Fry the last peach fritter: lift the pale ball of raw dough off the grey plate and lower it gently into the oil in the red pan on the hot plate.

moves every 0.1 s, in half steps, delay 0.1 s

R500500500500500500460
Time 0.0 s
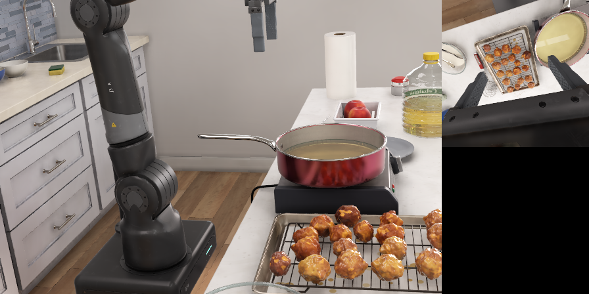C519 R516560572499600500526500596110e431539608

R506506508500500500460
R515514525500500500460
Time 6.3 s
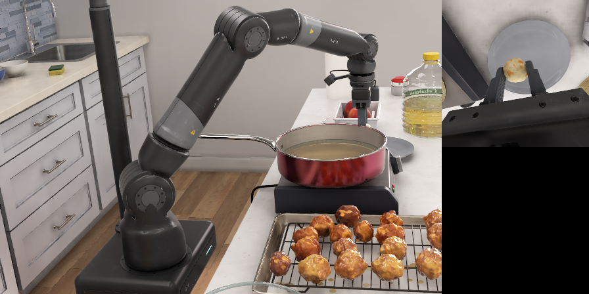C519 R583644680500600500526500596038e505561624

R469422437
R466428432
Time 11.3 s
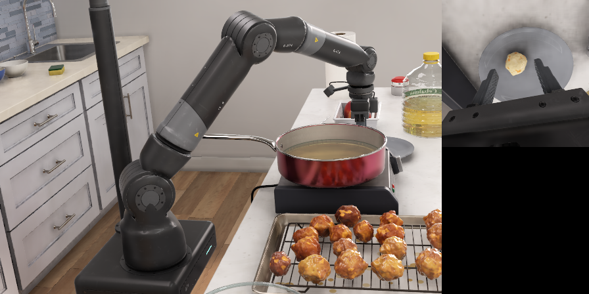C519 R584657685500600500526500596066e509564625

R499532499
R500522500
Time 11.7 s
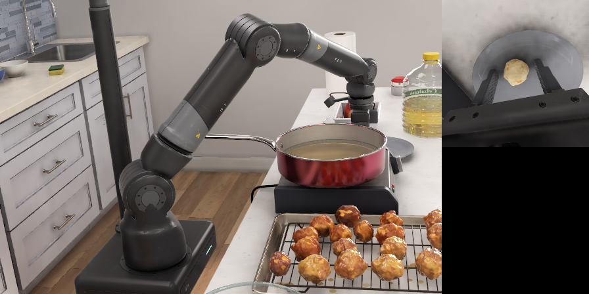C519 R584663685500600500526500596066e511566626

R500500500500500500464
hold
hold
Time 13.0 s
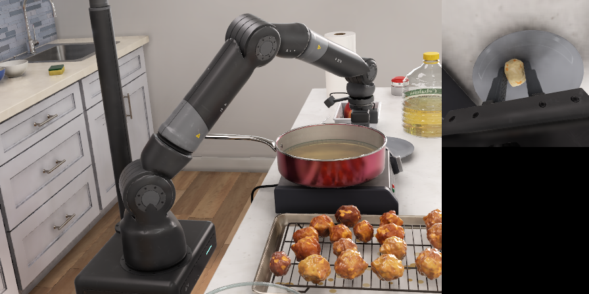C519 R583662685500600500526500596031e511566626

R488430472
R482418461
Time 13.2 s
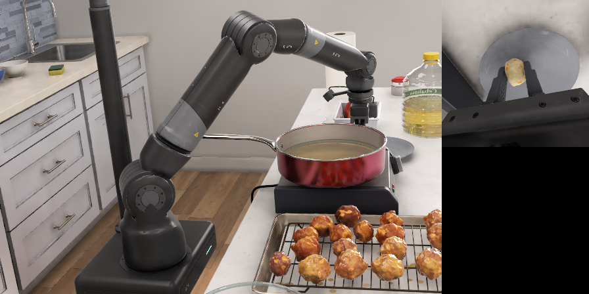C519 R583657683500600500526500596031e509563624

R477416451
R473418441
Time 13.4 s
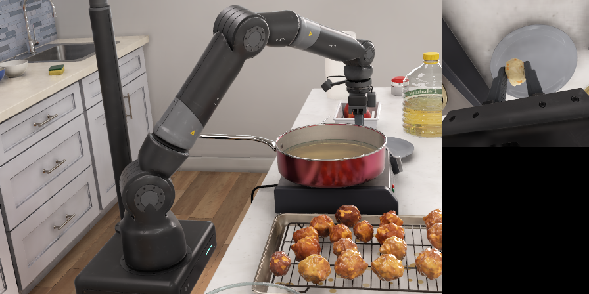C519 R581648679500600500526500597031e504559621

R471422437
R470426433
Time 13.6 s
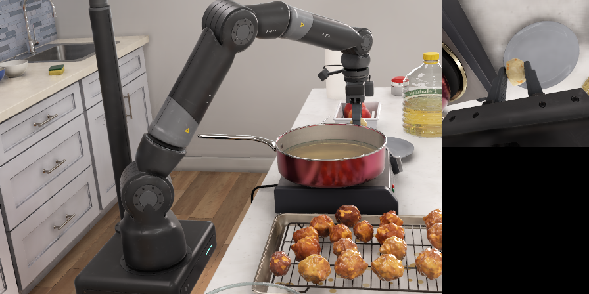C519 R578639673500600500526500596031e498554617

R468430429
R464436425
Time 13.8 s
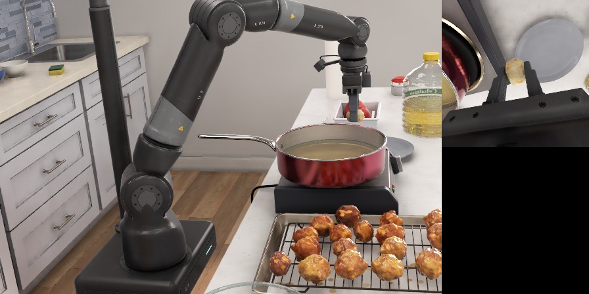C519 R575631665500600500526499596031e491550614

R464442422
R462450418
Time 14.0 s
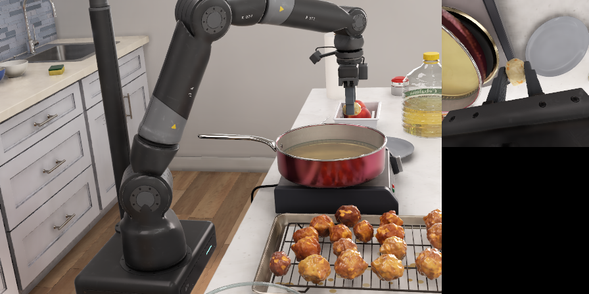C519 R571624657500600500526499596031e483546611

R461460413
R458472411
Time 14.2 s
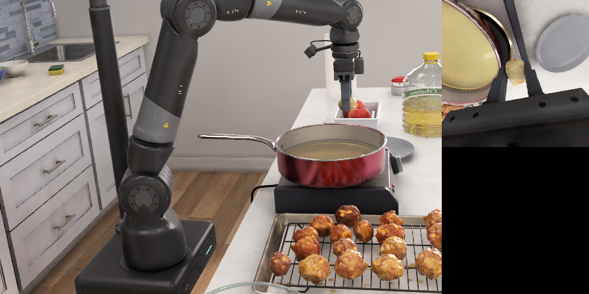C519 R567618648500600501526499596031e476543608

R458484408
R459506409
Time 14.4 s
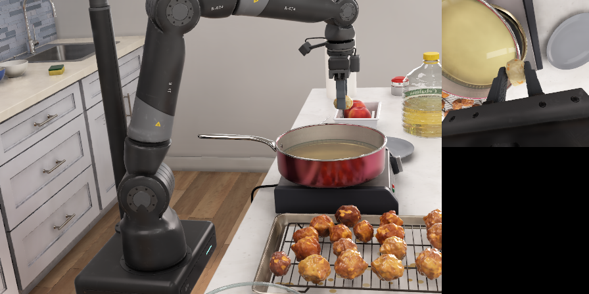C519 R563615638500600501526499596031e468541606

R461526413
R468542429
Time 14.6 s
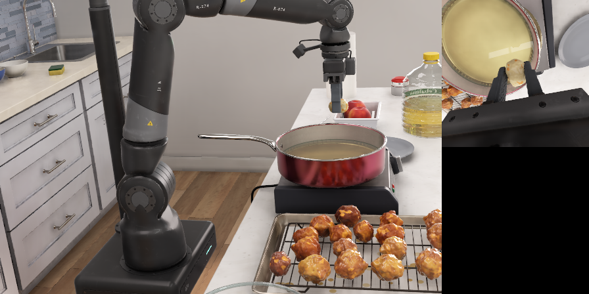C519 R558615628500600501526499596031e461540606

R477550448
R486546468
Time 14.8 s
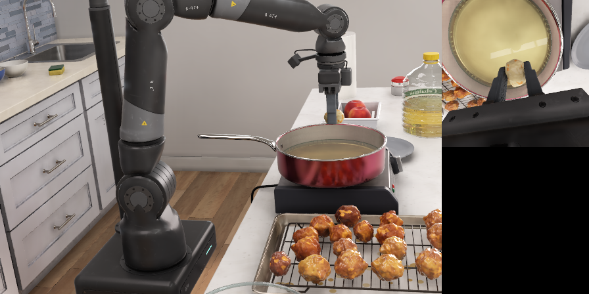C519 R554619620500600501526499596031e457539605

R491532483
R496516493
